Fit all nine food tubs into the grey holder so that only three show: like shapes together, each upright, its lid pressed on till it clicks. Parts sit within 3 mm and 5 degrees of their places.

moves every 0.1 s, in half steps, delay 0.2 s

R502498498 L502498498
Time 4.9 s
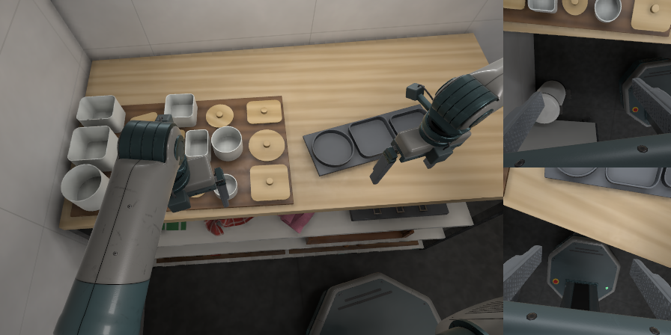C564 R580678330500600500596500528128e657624365 L462661301500600500596500528128e462592216

hold
L500498496
L499498494502498500500
L493498491
L487498489502496500500
L483500486502494500500e499506490
L478502482502492500500e497508486
L474504479504492500500e498512480
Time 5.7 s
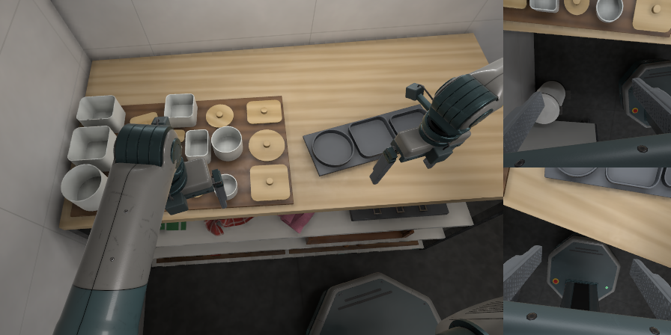C564 R580678330500600500596500528128e656624365 L460661300500600501596499529128e461593214

L470504477504492500500
L468508475504490500500
L467510472504490500500e493526473
L465512470504488500500e493528471
L463516470504488498500e493530471
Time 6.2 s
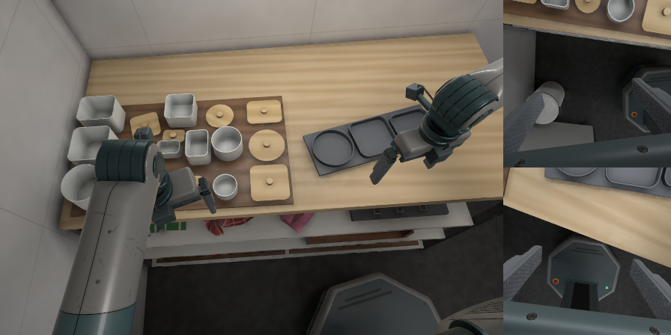C564 R580678330500600500596500528128e657624365 L454663296500600504594498535128e460598208

L461520470504488498500e493534471
L461526470504490498500
L463528470504490498500
L465534472504490496500
L468538475504488496500e488556479
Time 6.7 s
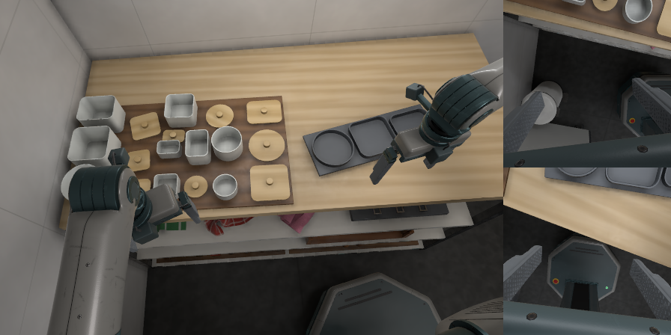C564 R580678330500600500596500528128e657624365 L446667291501600507591496542128e458606201

L470542479504490496500e488560483
L474546483504490496500e487564487
L477548490504492496500e487566493
L480552496502494496500e486568501
L486554503502496496500e485572507
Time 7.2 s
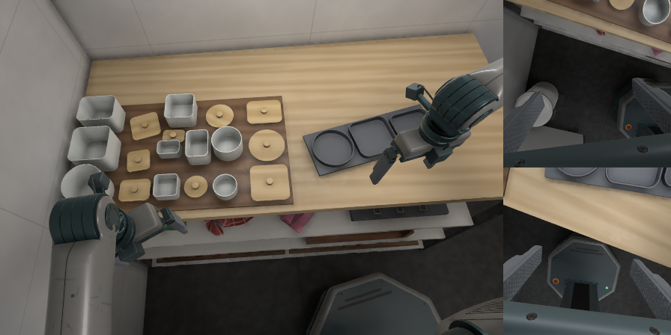C564 R580678330500600500596500528128e657624365 L439676286504599511587491548128e456617196

L489554509502498496500e484574514
L492554517502498496500e484574522
L495552526e483574530
L501550532500502498500e484568539
L504548539500504498500
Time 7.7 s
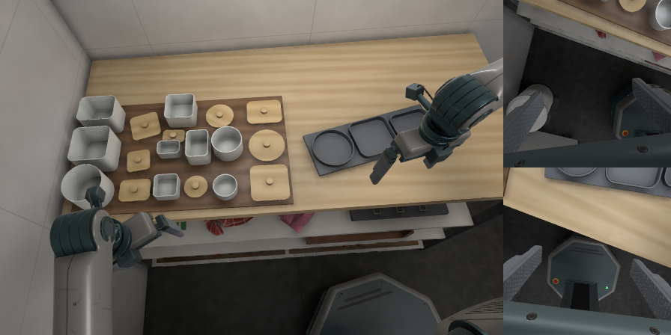C564 R580678330500600500596500528128e657624365 L435687288507599513585487551128e454630198

L505542545500506500500
Re498502498 L509538551500506502500e488552555
L510532557500508504500e488546559
L512526564500508504500e489538563
L515522572499510506500e491532571
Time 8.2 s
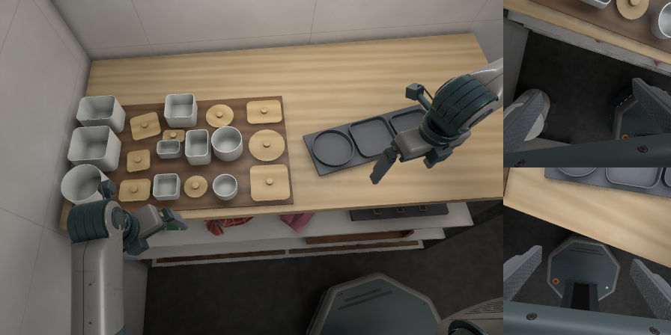C564 R580678330500600500596500528128e657624365 L436697296508599512587487548128e451641207

L514514574501508508500e493524572
L516510580501508508500e494518578
L519506588503504506500e496510582
L524504595504498504500e497500584
L529500593502490502500e501496589
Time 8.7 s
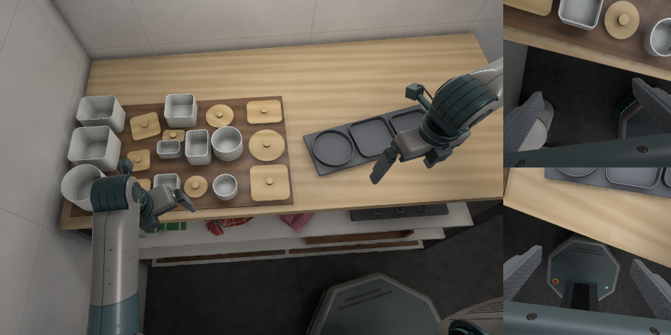C564 R580678330500600500596500528128e657624365 L438701311505599512590490543128e450646222

L530496583500484498500e501486585
L531494570496478496500e504482579
L528490557492474495500e506480575
Re498500500 L527484547492472495500e507474569
L524482541490472497500e507470565
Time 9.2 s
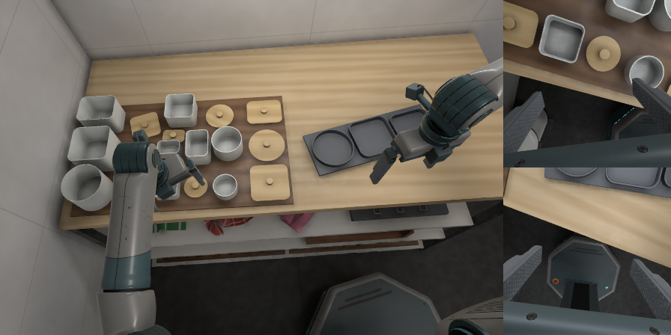C564 R580678330500600500596500528128e657624365 L443702329505599512586490551128e450643238

Re498502500 L521478534490472499500e510466559
L515474530490472499500e511466553
L511472527492474501500e513464550
L508472523492476501500e512466543
L506472521494478503500e512466541
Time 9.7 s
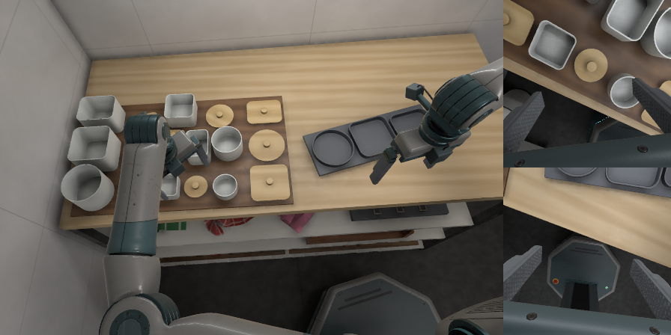C564 R580678330500600500596500528128e656623365 L447698337505600506574493567128e452637249

L504470517494478503500e512464537
L505474513496480504500e511466533
L501474510496482504500e511470531
L501476510498486504500
L501478506498488504500
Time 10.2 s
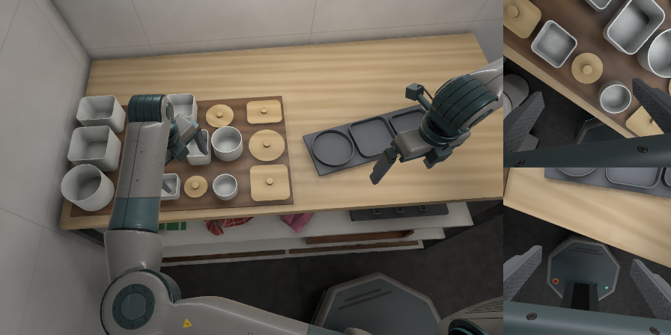C564 R580678330500600500596500528128e656624365 L448693341502600502562497578128e454630255

L502482504498490504500
L502486502e506488517
L502490502498496502500
hold
hold
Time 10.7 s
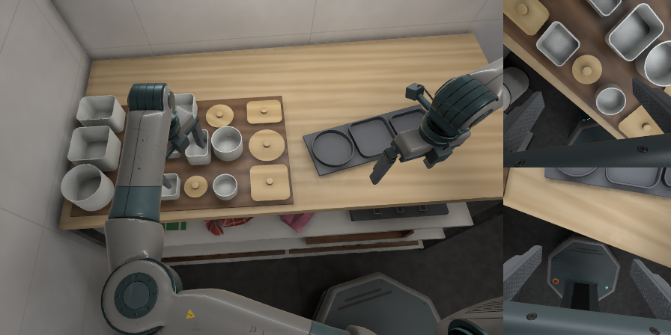C564 R580678330500600500596500528128e656624365 L447690342500600500556500583128e455627257

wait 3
L504496496
L504494496
L504494496
hold
hold
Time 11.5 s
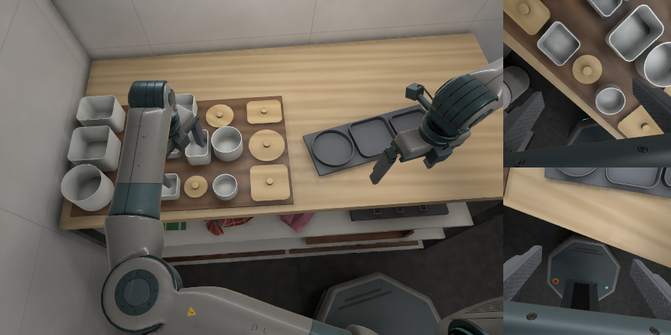C564 R580678330500600500596500528128e656624365 L447689343500600500556500583128e455626258

L504508498500500500460
L504522498500500500460
L502550498500500500460
L502576498502500500460
L502604498502500500460
L502622498500500500487e499546506
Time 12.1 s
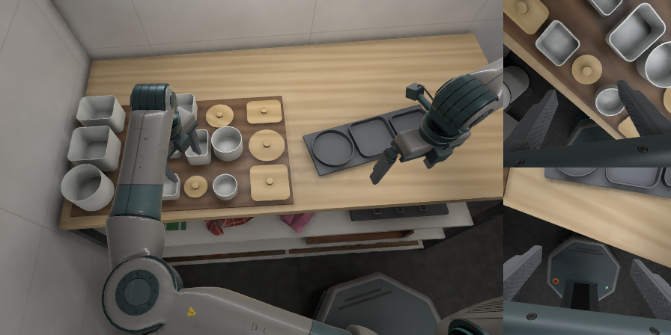C564 R580678330500600500596500528128e656624365 L448694343500600499556500583066e455629258

L504622498e503542514
L504610498
L504582498
L502554498
L502528498502502500500
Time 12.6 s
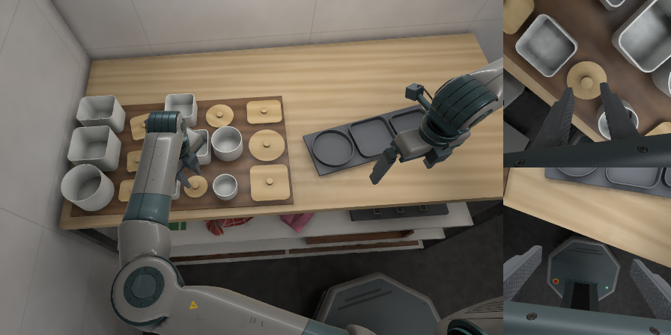C564 R580678330500600500596500528128e657624364 L448717343500600499556500583038e455637259

hold
L502502498
hold
hold
hold
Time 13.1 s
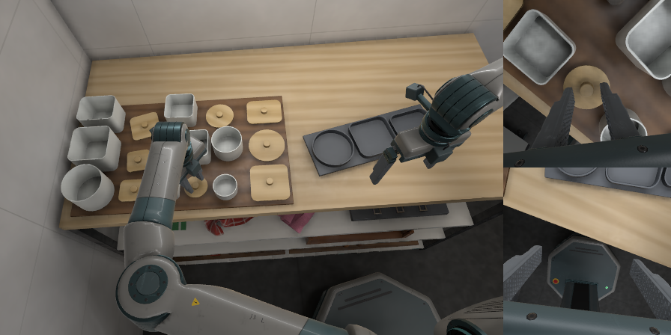C564 R580678330500600500596500528128e656624364 L448723343500600500557500582038e455639259

L502504498
L502512498
L502516498
L502516498
hold
hold
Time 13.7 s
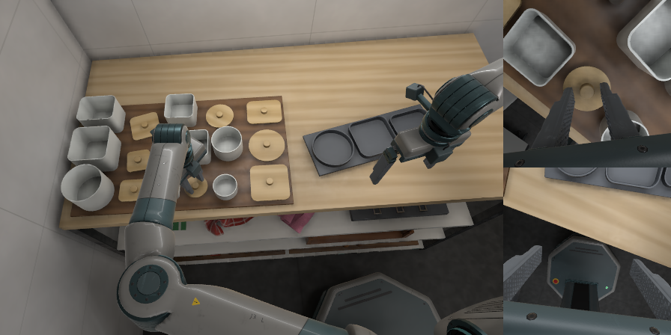C564 R580678330500600500596500528128e656624364 L448725342500600500557500582038e455640259

hold
L502498498500500500462
hold
hold
hold
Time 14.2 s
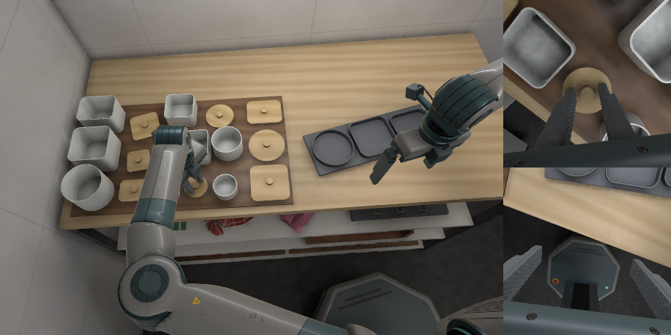C564 R580678330500600500596500528128e656624364 L448726342500600500557500582020e455640259

L502496500
L502488500
L502476498
L506452499
L512432497
L526422497
L543426494
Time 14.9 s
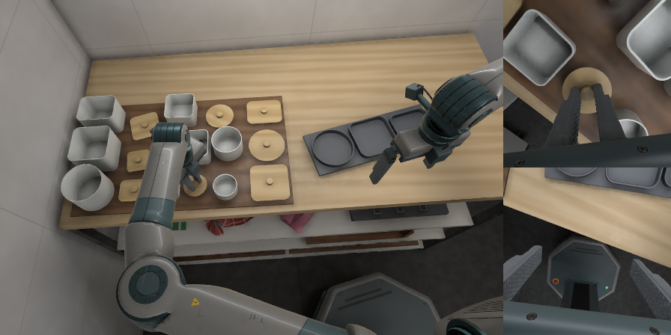C564 R580678330500600500596500528128e656624364 L448721343500600500557500582020e454639258

L569442493500502500500e500474496
L589464491500504500500
L598486490
L591502491500504500500
L571512493
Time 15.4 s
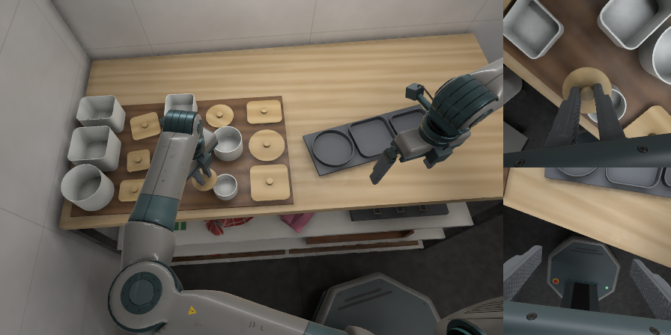C564 R580678330500600500596500528128e656624364 L461711341500600500558500582020e454634256

L549514495
L528510497
hold
hold
hold
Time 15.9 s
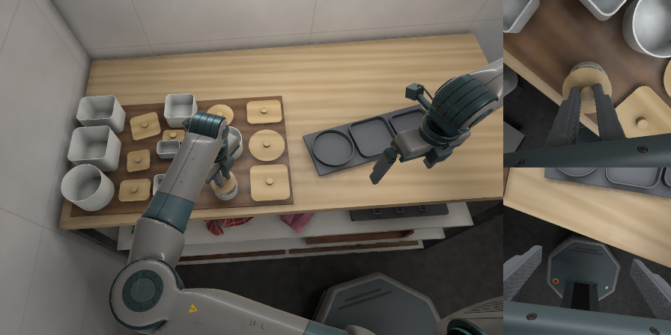C564 R580678330500600500596500528128e656624364 L471713341500600500559500581020e454635257

hold
L502506498
L502514498
L502524498
L502528498
L502526498
